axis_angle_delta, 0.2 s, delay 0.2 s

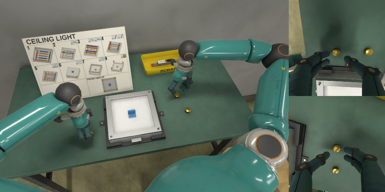R 480 -214 54, -1 -1 -100, 13 -99 1, 35, tips 0 -27 146, 12 25 147, -12 25 147. L 453 218 58, 0 -1 -100, 98 -21 0, 35, tips 0 27 145, 12 -26 146, -12 -26 146. Base. Camera 65 158 738, 53 -25 -81, -41 -91 1

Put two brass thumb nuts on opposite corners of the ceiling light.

right position: 0.0 0.0 -0.2; rotation: 0.09 -0.99 0.12 0.1; gripper: 3.5; thumb: 0.0 0.0 0.0; index: 0.0 0.0 0.0; middle: 0.0 0.0 0.0
left position: 0.0 0.0 -0.5; rotation: 0.94 -0.18 0.27 0.2; gripper: 3.5; thumb: 0.0 0.0 0.0; index: 0.0 0.0 0.0; middle: 0.0 0.0 0.0
base: 0.0 0.0 0.0
